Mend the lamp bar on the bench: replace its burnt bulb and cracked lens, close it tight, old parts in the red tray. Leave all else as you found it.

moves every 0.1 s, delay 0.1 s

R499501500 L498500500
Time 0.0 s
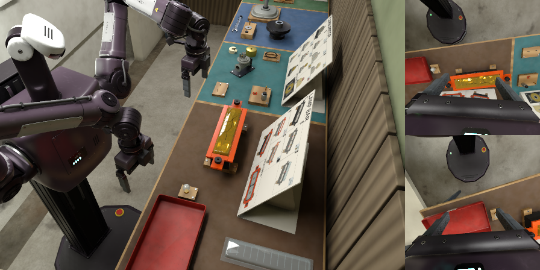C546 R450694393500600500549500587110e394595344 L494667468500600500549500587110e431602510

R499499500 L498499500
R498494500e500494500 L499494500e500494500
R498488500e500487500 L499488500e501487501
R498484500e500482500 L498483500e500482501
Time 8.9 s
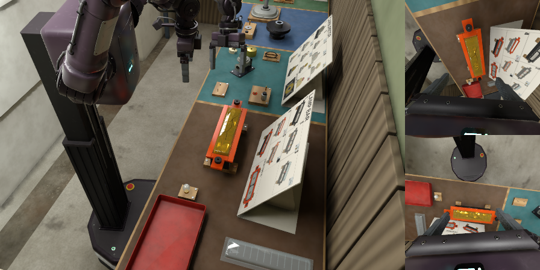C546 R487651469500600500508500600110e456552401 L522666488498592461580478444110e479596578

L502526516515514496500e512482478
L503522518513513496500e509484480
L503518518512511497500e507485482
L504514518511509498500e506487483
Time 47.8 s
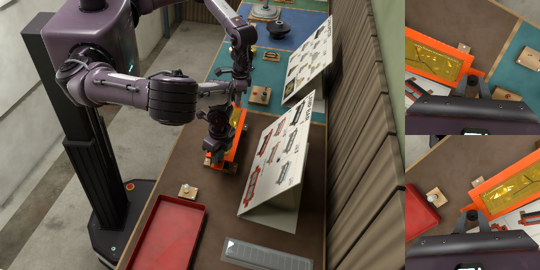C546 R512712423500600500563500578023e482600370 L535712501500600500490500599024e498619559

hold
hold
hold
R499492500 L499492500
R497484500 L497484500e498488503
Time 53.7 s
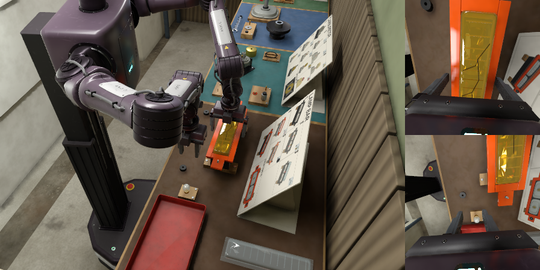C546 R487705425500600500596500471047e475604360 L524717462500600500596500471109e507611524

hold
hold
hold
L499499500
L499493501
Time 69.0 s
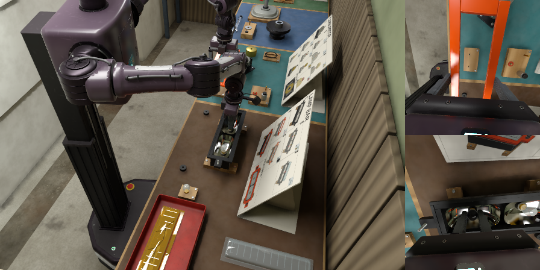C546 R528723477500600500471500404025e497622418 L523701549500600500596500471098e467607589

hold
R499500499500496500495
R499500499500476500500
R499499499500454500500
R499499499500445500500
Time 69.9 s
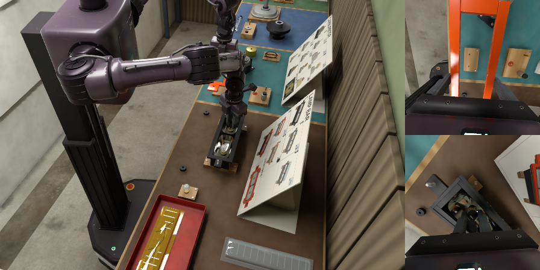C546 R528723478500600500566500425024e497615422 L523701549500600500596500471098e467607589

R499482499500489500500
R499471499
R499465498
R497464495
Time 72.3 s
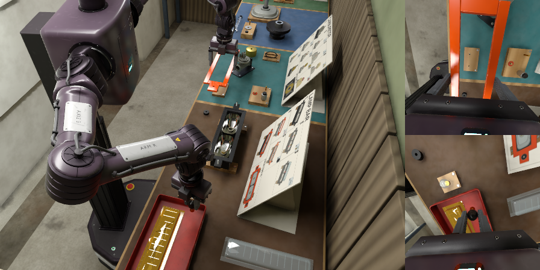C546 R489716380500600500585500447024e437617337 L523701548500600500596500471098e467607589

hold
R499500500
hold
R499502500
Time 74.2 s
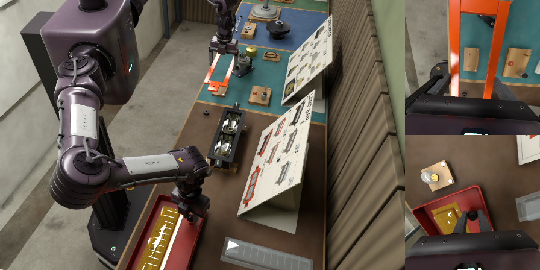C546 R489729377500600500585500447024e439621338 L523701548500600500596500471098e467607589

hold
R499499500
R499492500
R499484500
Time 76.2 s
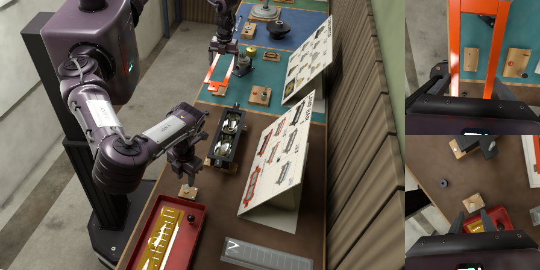C546 R484718406500600500577500437038e458619344 L523701548500600500596500471098e467607589

R499519500
R499518499
R499516500
R499514500
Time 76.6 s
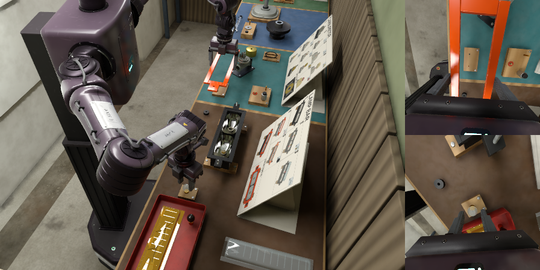C546 R484725406500600499577500437038e459622346 L523701548500600500596500471098e467607589

R499508500
hold
R499501500
hold
hold
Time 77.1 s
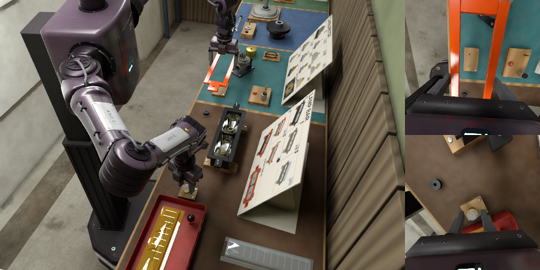C546 R484729406500600500577500437038e460624346 L523701548500600500596500471098e467607589

hold
R499501499501500500482
hold
hold
hold
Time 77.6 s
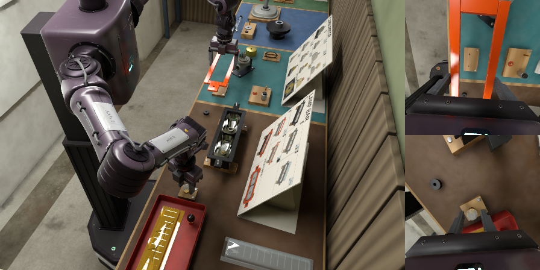C546 R484729406500600500577500437038e459624346 L523701548500600500596500471098e467607589

hold
R499500500
hold
hold
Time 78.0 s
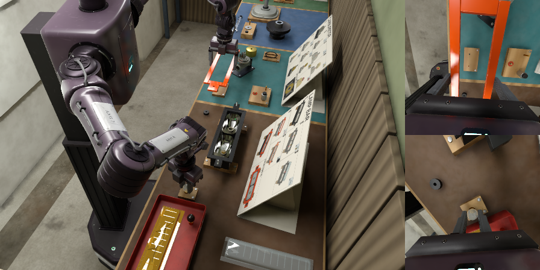C546 R484729406500600500577500437024e459624346 L523701548500600500596500471098e467607589

R499501500500500500495
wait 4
R499501501
hold
hold
R499492500
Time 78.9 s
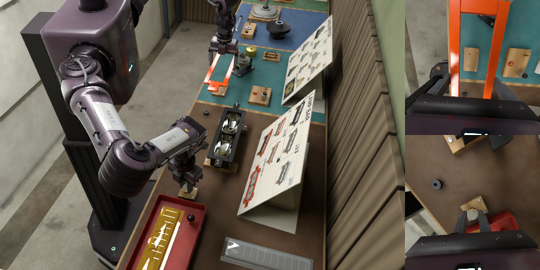C546 R484729406500600500577500437024e460624346 L523701548500600500596500471098e467607589

R500483500
R501474502
R501467505
R507463512e511482507
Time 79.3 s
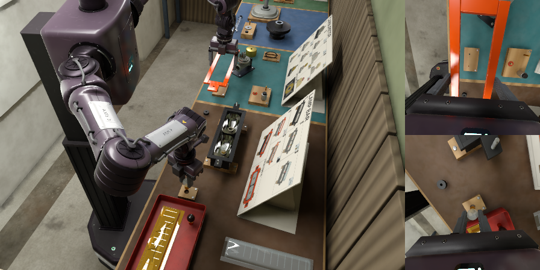C546 R485720407500600501577500437024e458621345 L523701548500600500596500471098e467607589

R512464521
R519468532e534476524
R523474541e542468536
R527483547e544472546
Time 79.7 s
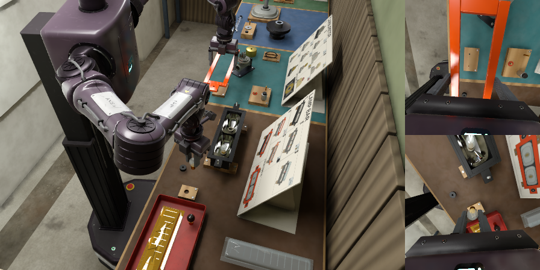C546 R492704418500600500577500437024e467612351 L523701548500600500596500471098e467607589

R529492550e540485548
R531497552e536495551
R531499553e531494556
R531499554e525491558
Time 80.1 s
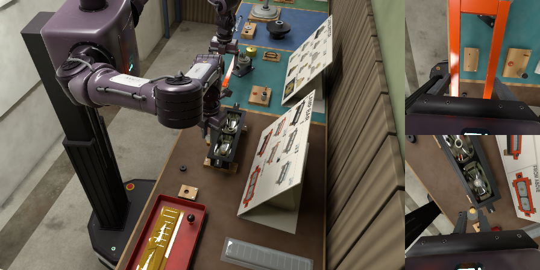C546 R506701440499600500577501437024e485604372 L523701548500600500596500471098e467607589

R531498554e519495557
R530499552
R528500548
R523502539
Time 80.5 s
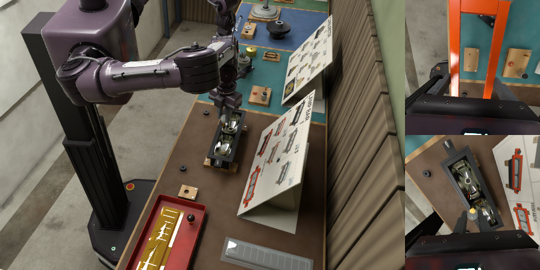C546 R520700464499600500577501437024e495602398 L523701549500600500596500471098e467607589

R518506530
R512517520
R507527511
R503530504
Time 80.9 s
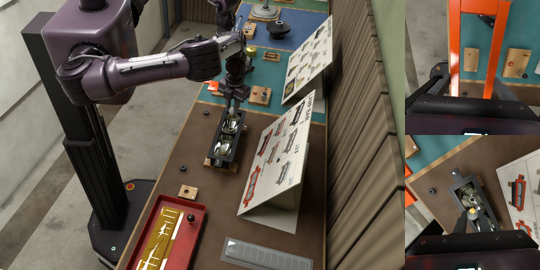C546 R528705477499600500577500437024e497607414 L523701549500600500596500471098e467607589

R500529500
R499525499
R499520498
R499511499
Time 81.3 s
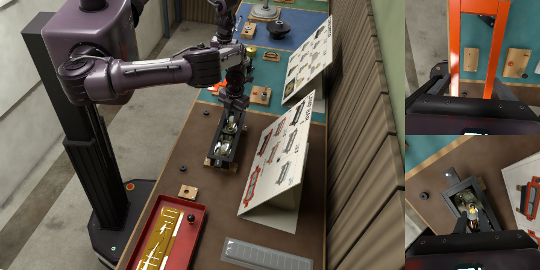C546 R528717478500600500577500437024e497614418 L523701548500600500596500471098e467607589

hold
hold
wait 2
R499500498
hold
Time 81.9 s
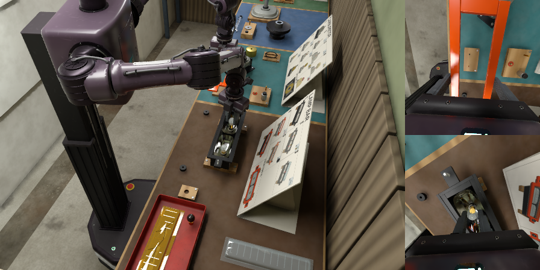C546 R528719478500600500577500437024e497616418 L523701549500600500596500471098e467607589

hold
hold
R499502499
R499504499
R498505499
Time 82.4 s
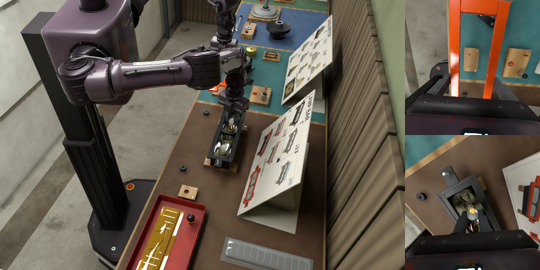C546 R528719477500600500577500437024e498616418 L523701549500600500596500471098e467607589

R498505499
R499506499
R499506499
R499505499
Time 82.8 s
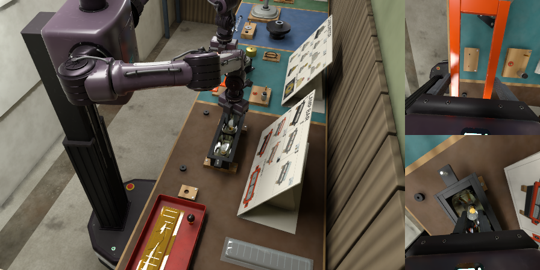C546 R528721477500600500577500437024e498617419 L523701549500600500596500471098e467607589

R500504499
R499503499
R499502498
hold
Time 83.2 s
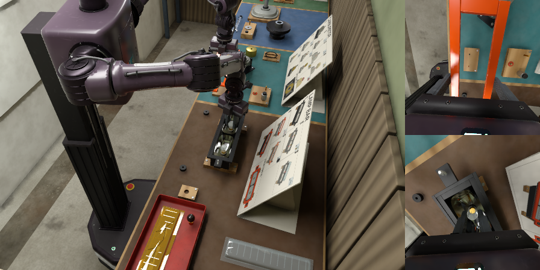C546 R528723477500600500577500437024e498618419 L523701549500600500596500471098e467607589

hold
hold
R500501499499521500500
R500502499499543500500
R500502499500549499500
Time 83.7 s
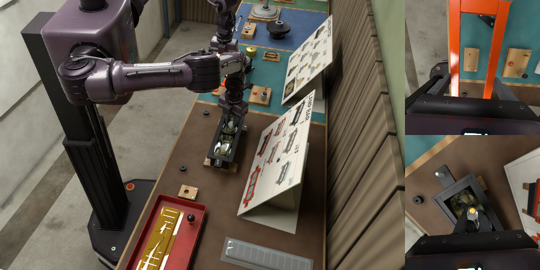C546 R528723477500600500568500427024e498620419 L523701549500600500596500471098e467607589

R500502498500550499500
R500502498500550500500
R500501498500546500500e500507500
R500501498500529499500
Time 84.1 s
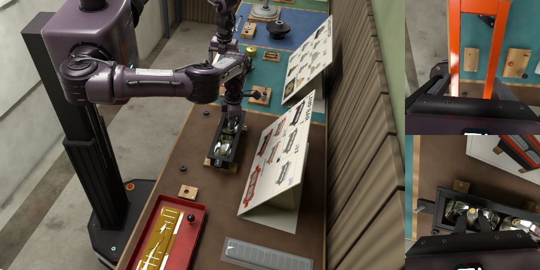C546 R528723477500600500499500400024e497627416 L523701549500600500596500471098e467607589

hold
R499499498500503500500
R499498498
R499497498
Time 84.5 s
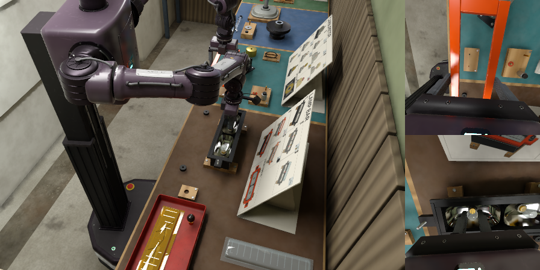C546 R528723477500600500475500403024e497627416 L523701549500600500596500471098e467607589

hold
hold
R498500499500500500500
hold
hold
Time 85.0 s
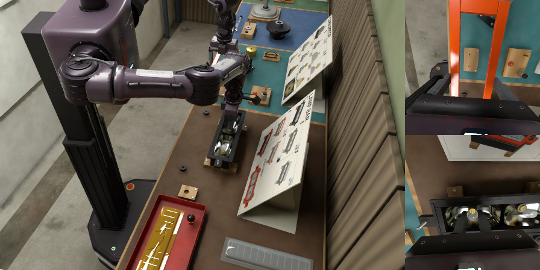C546 R528723477500600500475500403024e497627416 L523701549500600500596500471098e467607589

hold
R499500499
hold
hold
hold
R499500499500500500520
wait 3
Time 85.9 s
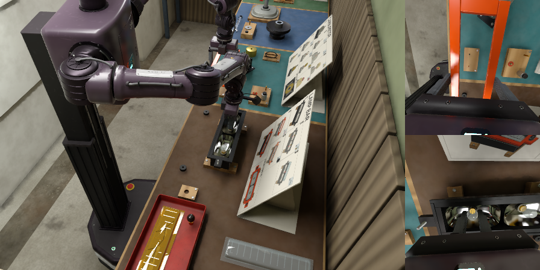C546 R528723477500600500475500403025e497627416 L523701549500600500596500471098e467607589

hold
hold
R499498499
R499489498500501500500e501489499
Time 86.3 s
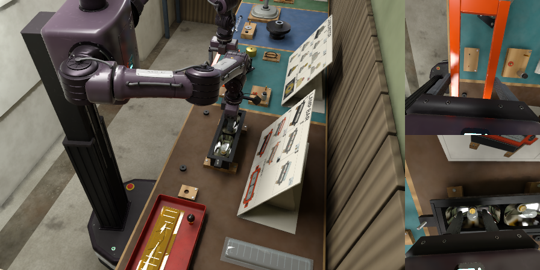C546 R528723477500600500474500403044e497627416 L523701549500600500596500471098e467607589

R499479498e502479499
R499472498e501470499
R498469496e500471496
R498472488e499471490
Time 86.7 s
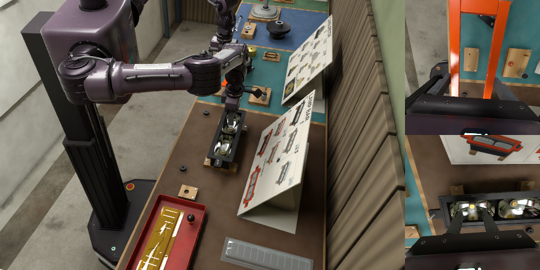C546 R528713477500600500474500404044e498618416 L523701549500600500596500471098e467607589

R498479478e498475481
R499489466
R498497455
R498500445
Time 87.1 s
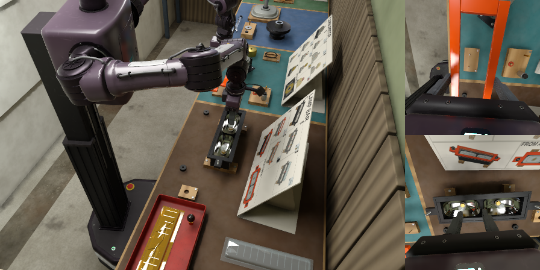C546 R528705465500600500474500404044e497608406 L523701549500600500596500471098e467607589

R497501437
R497501435500501500500
R497501435e481493454
R497500435e477494455
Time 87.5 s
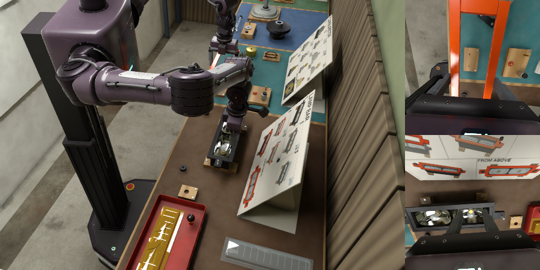C546 R527705438500600501473501404044e492607383 L523701548500600500596500471098e467607589

R497500436e474501456
R497501435
R497501435
R497501436
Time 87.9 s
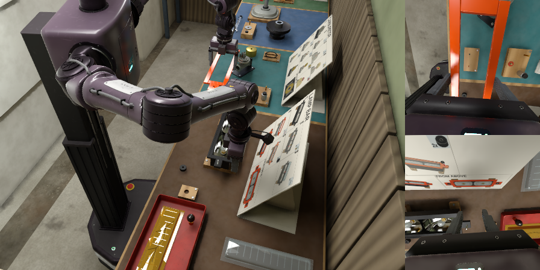C546 R526705409500600501473501404044e479606364 L523701548500600500596500471098e467607589

R497501436499501500500
R498501436e473499478
R499502436e476500482
R502505439e483507487
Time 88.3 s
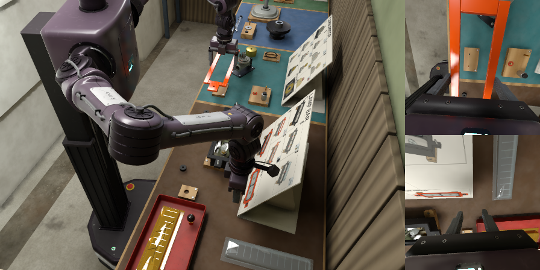C546 R525706380500600500472500404044e466606351 L523701548500600500596500471098e467607589

R505511442e489512491
R509517450
R513519460
R512517474e509514504
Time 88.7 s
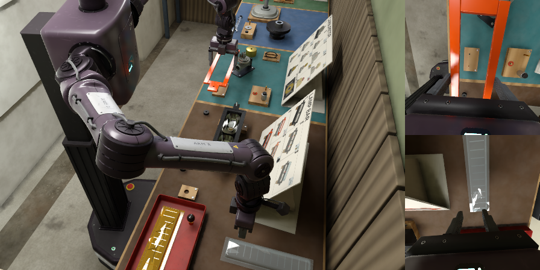C546 R528711356500600500472500404044e461610347 L523701548500600500596500471098e467607589

R508513485
R503506493
R501501498
hold
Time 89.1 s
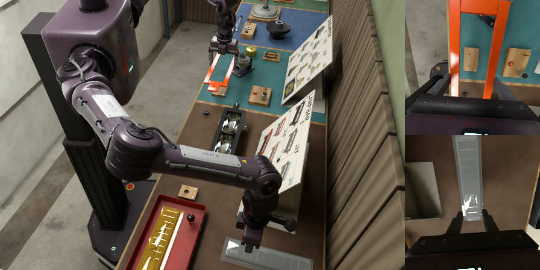C546 R531715350500600500472500404044e464614348 L523701548500600500596500471098e467607589

hold
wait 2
R499501501
R499501502
hold
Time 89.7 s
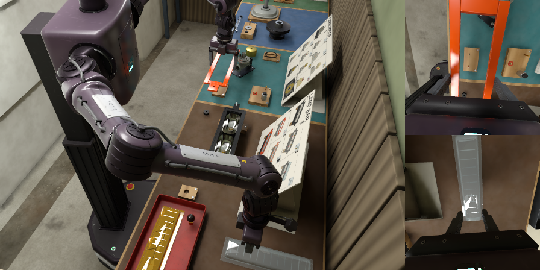C546 R531716350500600500472500404044e464614348 L523701548500600500596500471098e467607589

hold
R500501500500500500536
R508505498
R516511496
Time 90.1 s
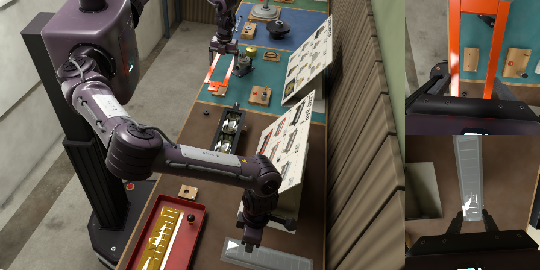C546 R531716351500600500472500404044e464614349 L523701548500600500596500471098e467607589

R522515494
R525517493500501500500
R522519494
R516521496
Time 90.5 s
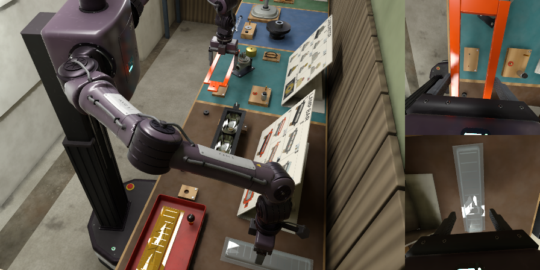C546 R541722348499600500471500404080e474619357 L523701548500600500596500471098e467607589

R507523498
R501523499
R499520499
R499515500
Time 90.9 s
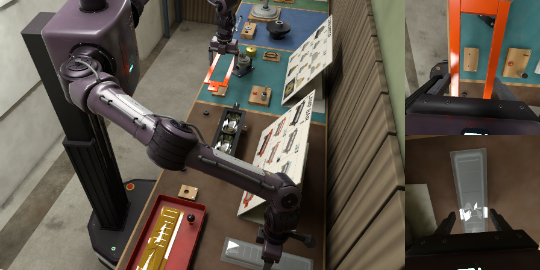C546 R545732347499600500471500404080e481627364 L523701548500600500596500471098e467607589

R499508500
hold
hold
R498501500500500500471
hold
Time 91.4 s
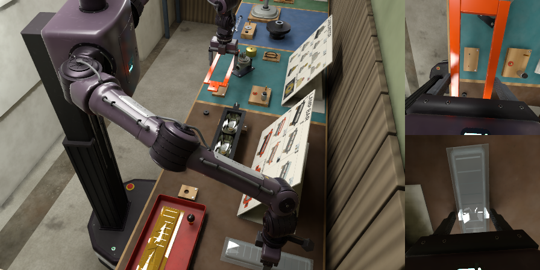C546 R545735347500600500471500404080e481630365 L523701548500600500596500471098e467607589

hold
R499500500
hold
hold
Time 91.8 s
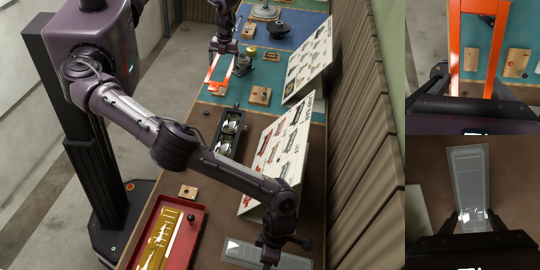C546 R545736347500600500471500404062e482630366 L523701548500600500596500471098e467607589

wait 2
R499499500500500500493
R499491500500500500504
R499480500
R499466500
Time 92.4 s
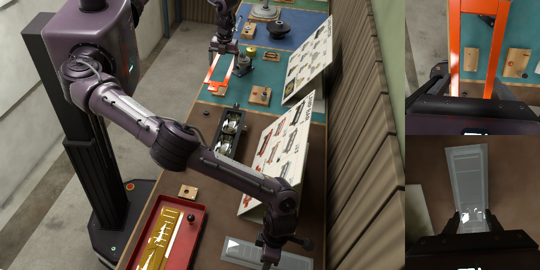C546 R545734347499600500471500404057e481629365 L523701548500600500596500471098e467607589

R498456500
R496453501
R491457503501498500500
R480466506501496500500
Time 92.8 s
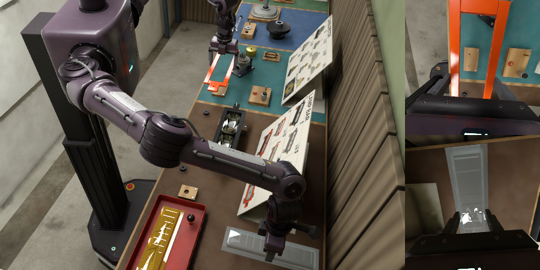C546 R545716347500600500471500404057e477618359 L523701548500600500596500471098e467607589

R469475508500494500500
R459487511500491500500e465486475
R452496514500490500500
R446500516500489500500
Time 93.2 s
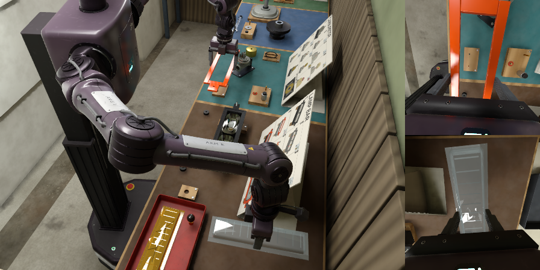C546 R533705350500600500481500402058e463610348 L523701548500600500596500471098e467607589

R442501518501488501500
R441501520501486501500
R443501524500485500500
R451501534500483500500
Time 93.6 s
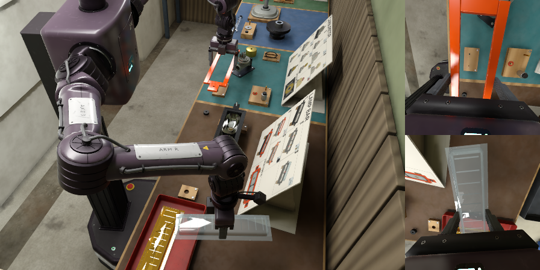C546 R508705358500600500500500400058e441612339 L523701548500600500596500471098e467607589

R461501544500480501500
R479500552500479501500e514493503
R496500558500478501500e538484508
R509501559501479501500e556481518
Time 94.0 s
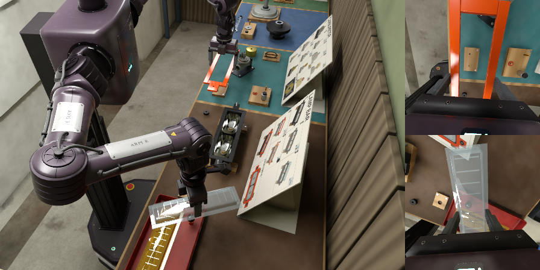C546 R492705377501600499529499404058e435614337 L523701548500600500596500471098e467607589

R517501559501481501500e561482524
R521500558501482500500e561484533
R522501557501482499500
R523500557500481499500
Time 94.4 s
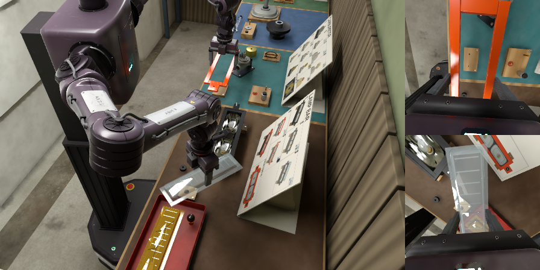C546 R499705403500600500556500417058e461606348 L523701548500600500596500471098e467607589

R523500557500481500500
R522500557501482500500
R522500556501482500500
R522500556501482499500e529497553
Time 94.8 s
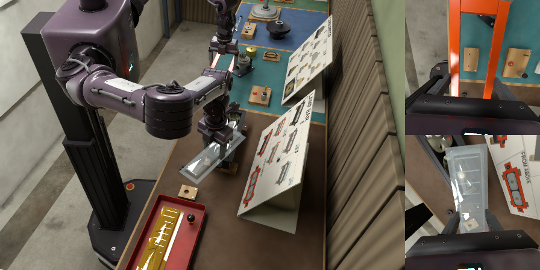C546 R510705428500600500578500437058e482604368 L523701548500600500596500471098e467607589

R521500554500482499500
R518500548500484499500
R515502540501487500500
R512509529501490500500
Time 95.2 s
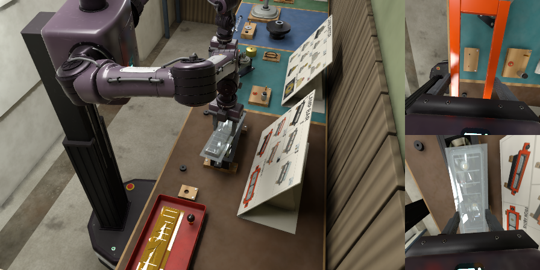C546 R519705452500600499592500460058e494604391 L523701549500600500596500471098e467607589

R507516519500494499500
R503519509500497499500
R501518502
R500511500
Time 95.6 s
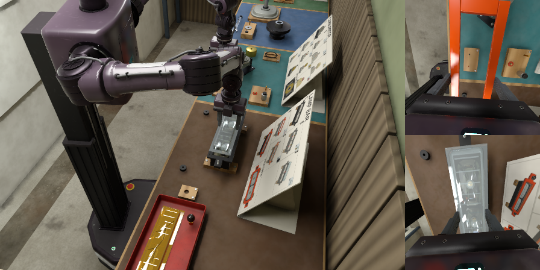C546 R524711462500600499595500470058e497608402 L523701549500600500596500471098e467607589

hold
hold
hold
hold
R499500498
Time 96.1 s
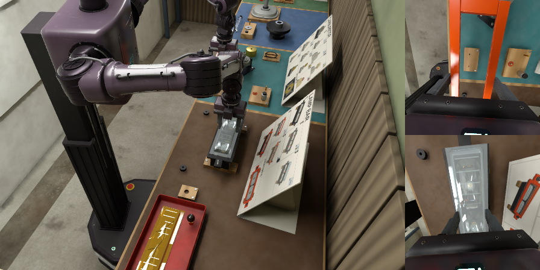C546 R524713462500600500595500470058e497610402 L523701549500600500596500471098e467607589

R499500497
hold
hold
hold
R498503498
